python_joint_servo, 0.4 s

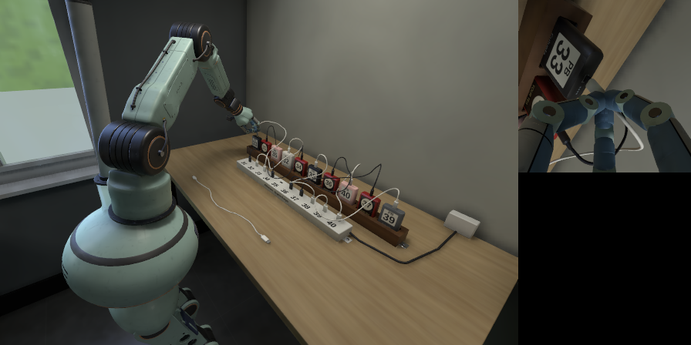R joints -40 44 87 -77 30 103, 608 370 148, 70 1 -71, 71 0 70, 0, tips 0 -6 146, 6 3 148, -7 3 148. Torso joints 314. Base. Camera -100 -619 556, 53 71 -48, 81 -58 3
arm.servo_j([-0.700, 0.759, 1.518, -1.339, 0.522, 1.802])
arm.gripper.move(0.000)
arm.move_thumb(0.000, -0.006, 0.146)
arm.move_index(0.006, 0.003, 0.148)
arm.move_middle(-0.007, 0.003, 0.148)
torso.move(0.314)
base.move(0.000, 0.000, 0.000)

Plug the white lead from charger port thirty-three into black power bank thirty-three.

arm.servo_j([-0.701, 0.753, 1.521, -1.332, 0.524, 1.795])
arm.move_thumb(0.000, 0.000, 0.143)
arm.move_index(-0.003, -0.002, 0.143)
arm.move_middle(0.004, -0.003, 0.142)
